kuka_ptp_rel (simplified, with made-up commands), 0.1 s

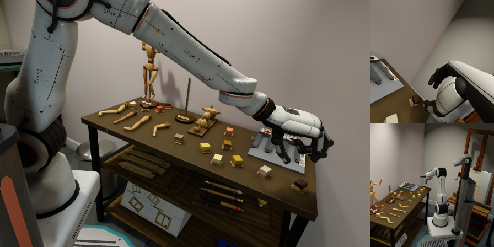R joints 84 14 106 -94 12 98, 110 -724 133, 0 -41 -91, -16 -90 40, 50, tips 22 31 177, 33 103 178, 9 103 178, -14 57 94, -30 56 85. Torso joints 281. Base. Camera -404 -333 450, 90 -7 -43, -3 -99 11

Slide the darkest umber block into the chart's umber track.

PTP_REL {A1 -1.66, A2 1.78, A3 -2.23, A4 3.78, A5 5.75, A6 -4.23}
GRIP(50.2)
